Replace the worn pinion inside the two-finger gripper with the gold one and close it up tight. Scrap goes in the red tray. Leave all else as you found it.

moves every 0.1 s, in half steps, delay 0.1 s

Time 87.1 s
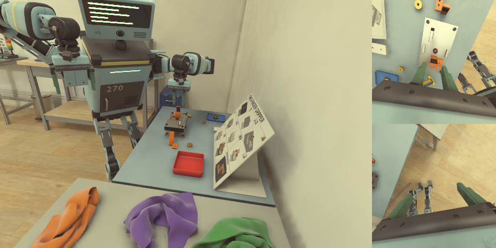C526 R399561436501600499420500441110e325500457 L497593499500600500401500513036e537550564

L502520499500502500500
L502540499
L500546500e500514500
L500538500
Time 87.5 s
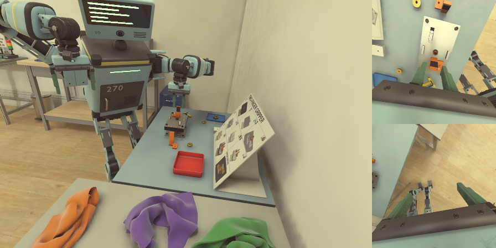C526 R399561436501600499420500441110e325500457 L497597499500600500401500514036e538553564

L500522500
hold
hold
L500500500502500499474
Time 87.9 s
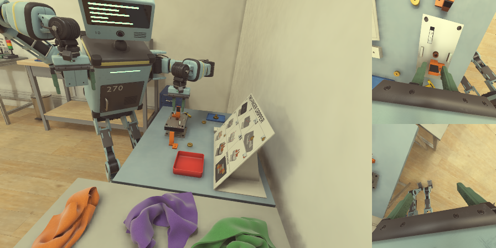C526 R399561436501600499420500441110e325500457 L497602498500600500401500514036e538554565

hold
hold
hold
L500498500
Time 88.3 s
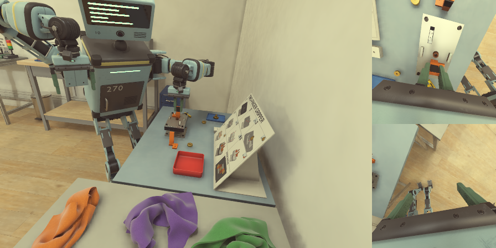C526 R399561436501600499420500441110e325500457 L497602498500600500401500514021e538554564

L500486500
L500474500
L500468500
L503468503
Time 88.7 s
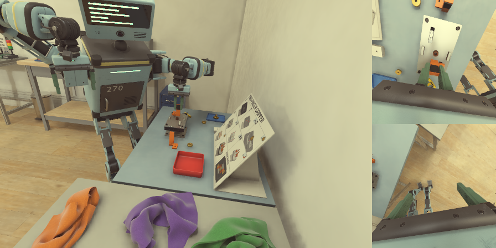C526 R399561436501600499420500441110e325500457 L497599498500600500401500514021e538553564

L517470517
L533476538
L549492558
L561508569
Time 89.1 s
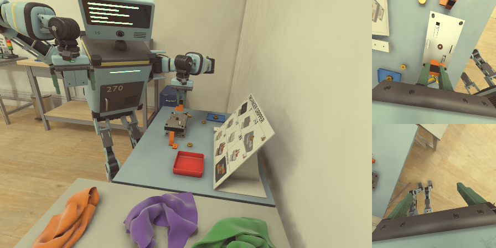C526 R399561436501600499420500441110e325500457 L502593504500600500401500514021e539551569

L565524571e508512599
L561536566
L548556554
L534576539500498500500
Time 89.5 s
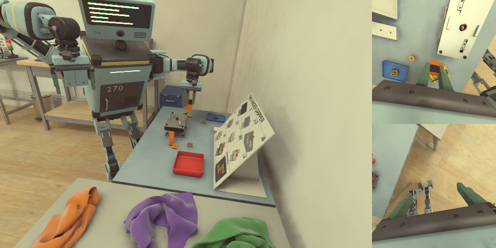C526 R399561436501600499420500441110e325500457 L514597517500600500401500514021e540554589

L519582521
L506576508
L500558500
L500540500
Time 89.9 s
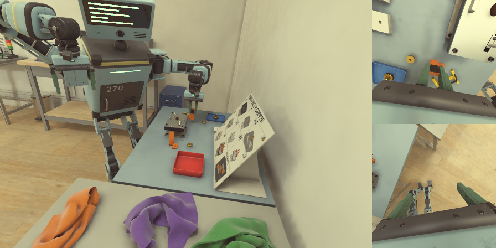C526 R399561436501600499420500441110e325500457 L518616523500600500401500513021e539560598

L500528500
L500522500
L499512498
L500504500
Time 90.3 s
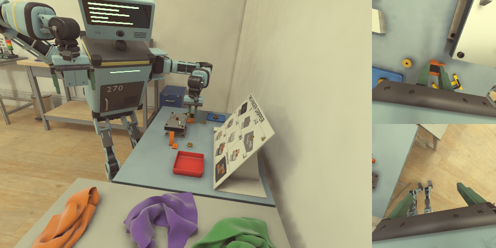C526 R399561436501600499420500441110e325500457 L519622523500600500401500513021e539563598

hold
hold
L500504500500500500515
hold
hold
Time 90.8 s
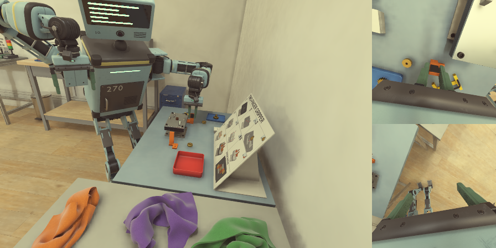C526 R399561436501600499420500441110e325500457 L518622523500600500401500513031e539563598

hold
L500482500500512500500e501486502
L500456500500530500500
L500432500500552500500
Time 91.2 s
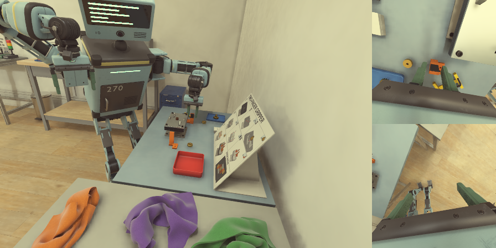C526 R399561436500600499420500441110e325500457 L519620523500600500402500520036e539562598

L498422501500574500500
L500418500500588500500
L499418498500592500500
L494430492502592499500e502472480
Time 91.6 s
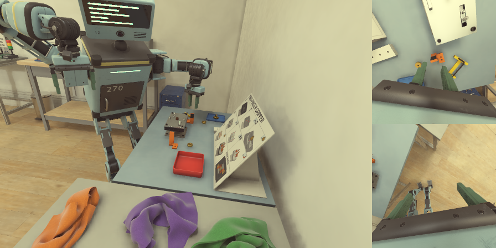C526 R399561436501600499420500441110e325500457 L519602523500600499428500569036e539557598

L485450481502592499500
L474476467500590500484
L464506455500590500500
L464532455500592500500
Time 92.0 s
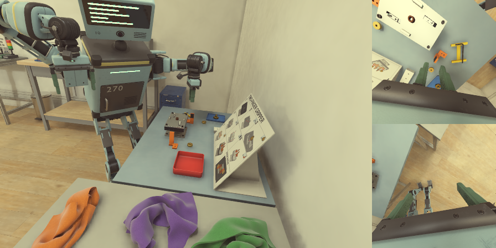C526 R399561436500600499420500441110e325500457 L514594518500600500488500599021e540553591

L472550466500590500500e499514457
L482558478500584500500
L492558491500572500500
L499544498500550500500
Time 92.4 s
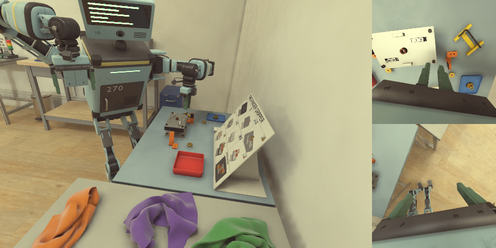C526 R399561436501600499420500441110e325500457 L509605511500600501551500586020e540556582

L500522500497522500500
hold
L500500500500500500500
L500498500
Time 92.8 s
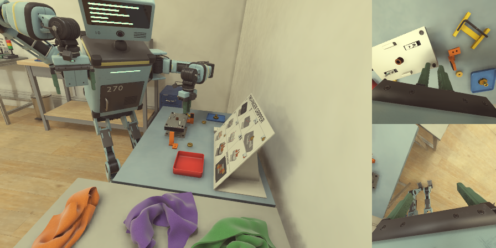C526 R399561436501600499420500441110e325500457 L509609511500600500564500577020e540559582

hold
L500506500
L500520500
L500524500500474500480
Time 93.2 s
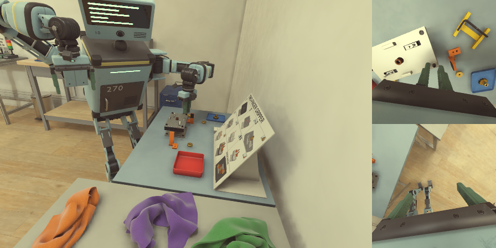C526 R399561436501600499420500441110e325500457 L509610511500600500564500577020e540559582

L500512500500430500500
L500502500500400500500e500498500
L500500500500390500500
L500500500500388500500
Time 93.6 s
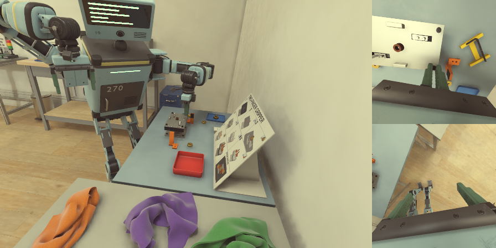C526 R399561436501600499420500441110e325500457 L509612511500600500514500599009e540561582

L500500500500388500500
L500500500500388500500e501496502
L500500500500388500500
L500500500500388500500
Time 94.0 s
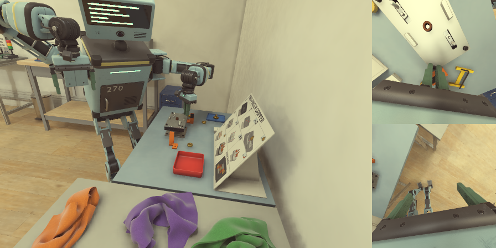C526 R399561436500600499420500441110e325500457 L509612511500600500444500583009e540561582

L500500500500388500500
L500500500500388500500e500498500
L500500500500390500500
L500500500500388500500
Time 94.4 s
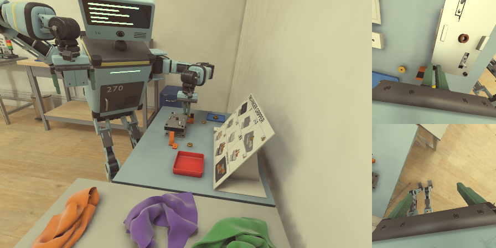C526 R399561436501600499420500440110e325500457 L509612511500600500400500503009e540561582

L500500500500388500500
L500500500500388500500e500496500
L500500500500388500500
L500500500500388500500
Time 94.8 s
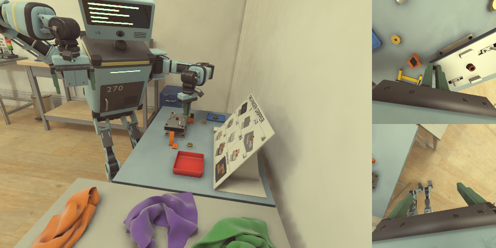C526 R399561436501600499420500441110e325500457 L509612511500600500431500428009e540561582

L500500500500388500500
L500500500500388500500e500498500
L500500500500388500500
L499500498500388500500
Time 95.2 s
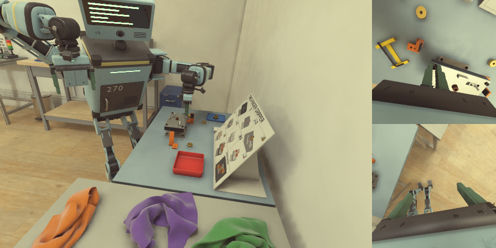C526 R399561436500600499420500441110e325500457 L509612511500600500498500400009e540562582

L499500498500388500500
L499500498500440500510
L499500498500532500507e501494502
L500500500500596500500
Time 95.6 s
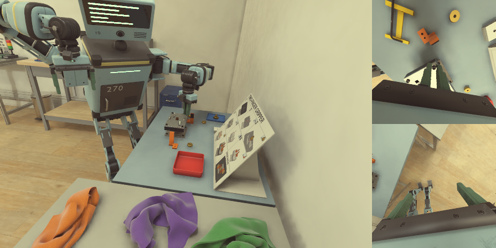C526 R399561436500600499420500441110e325500457 L509612511500600500559500419018e540563582

L500500500500616500500
L500500500500618500500e500496500
L500500500500618500500
L500500500500618500500
